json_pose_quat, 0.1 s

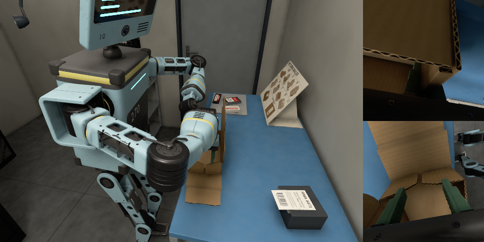R 374 -100 82, -2 -1 -100, -100 1 2, 60. L 398 131 35, 56 1 -83, -1 100 0, 10. Base. Camera 408 -733 672, -16 83 -53, 99 16 -4
{"right": {"position": [0.374, -0.100, 0.082], "rotation": [0.007, 0.703, -0.711, -0.004], "gripper": 0.060}, "left": {"position": [0.398, 0.131, 0.035], "rotation": [0.293, -0.005, 0.956, 0.002], "gripper": 0.010}, "base": [0.000, 0.000, 0.000]}

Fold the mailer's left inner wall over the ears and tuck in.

{"right": {"position": [0.373, -0.101, 0.072], "rotation": [0.010, 0.704, -0.710, -0.003], "gripper": 0.061}, "left": {"position": [0.399, 0.131, 0.024], "rotation": [0.291, 0.000, 0.957, 0.001], "gripper": 0.008}}
